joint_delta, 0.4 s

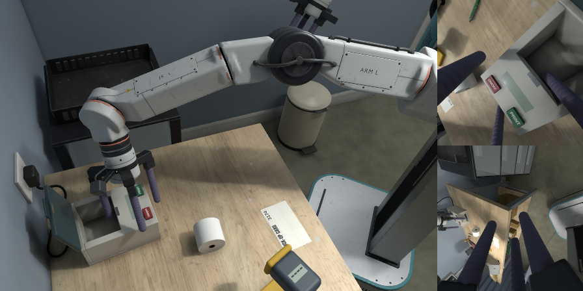R joints 114 41 78 129 76 61 -117, 474 43 1079, 24 48 -84, 25 -87 -43, 49. L joints 106 20 -32 38 26 -94 -72, 626 683 957, -38 32 -86, 89 38 -25, 116. Torso joints 753. Camera 312 997 1694, 24 -60 -76, -91 -42 5

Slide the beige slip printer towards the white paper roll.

R494490500494491488507500 L504499499504499499500468
